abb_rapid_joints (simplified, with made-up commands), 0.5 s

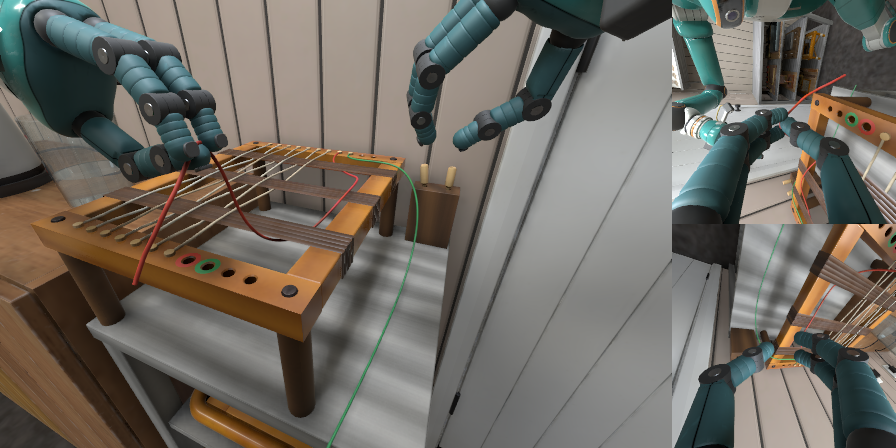R joints 83 53 -55 121 70 -76 -18, 465 -24 228, 33 38 -86, -28 91 30, 22, tips 0 -20 146, 12 19 147, -12 19 147. L joints 80 90 -84 117 -11 52 77, 349 147 234, -20 -91 -36, 1 37 -93, 0, tips 0 5 147, 12 -4 148, -12 -5 148. Torso joints 451. Base. Head 12 30. Camera 194 19 279, 85 18 -50, 21 -98 0
T_ROB_R: MoveAbsJ [83.2,52.6,-54.7,121.3,69.6,-76.3,-18.2], v10, fine, tool0;
T_ROB_R: g_MoveTo 21.5;
T_ROB_R: Set_thumb [0.0,-19.8,145.8];
T_ROB_R: Set_index [11.5,19.0,146.6];
T_ROB_R: Set_middle [-11.5,18.6,146.8];
T_ROB_L: MoveAbsJ [79.6,90.2,-84.5,116.7,-11.2,51.9,77.1], v10, fine, tool0;
T_ROB_L: g_MoveTo 0.0;
T_ROB_L: Set_thumb [0.0,4.7,146.7];
T_ROB_L: Set_index [11.5,-4.1,147.7];
T_ROB_L: Set_middle [-11.5,-5.4,147.6];
Set_torso [451.4];
Set_base [0.0,0.0,0.0];
Set_head [12.0,30.0];

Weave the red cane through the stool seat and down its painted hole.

T_ROB_R: MoveAbsJ [79.5,52.4,-59.2,108.3,49.3,-64.5,-31.5], v300, fine, tool0;
T_ROB_R: g_MoveTo 21.6;
T_ROB_R: Set_thumb [0.0,-19.9,145.8];
T_ROB_R: Set_index [11.5,19.8,146.5];
T_ROB_R: Set_middle [-11.5,18.7,147.1];
T_ROB_L: MoveAbsJ [63.1,103.1,-75.4,127.7,8.9,36.8,30.6], v150, fine, tool0;
T_ROB_L: Set_thumb [0.0,-1.7,144.0];
T_ROB_L: Set_index [11.5,0.0,146.5];
T_ROB_L: Set_middle [-11.5,-1.4,146.6];
